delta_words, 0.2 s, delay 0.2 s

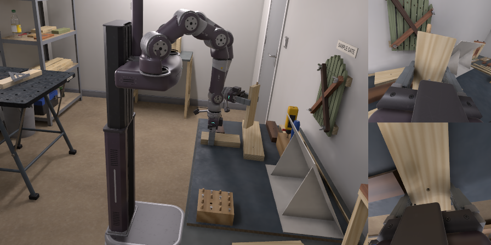R 177 705 1407, -1 100 0, -10 0 -100, 90. L 373 520 1486, 75 0 -66, -66 0 -75, 70. Base. Camera 1572, 2 41 91, 100 -6 0

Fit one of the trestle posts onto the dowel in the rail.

R left 8 up 38 near 12 cw 3 close 10 L left 1 up 1 near 1 tipaway 0 close 10 B500500500
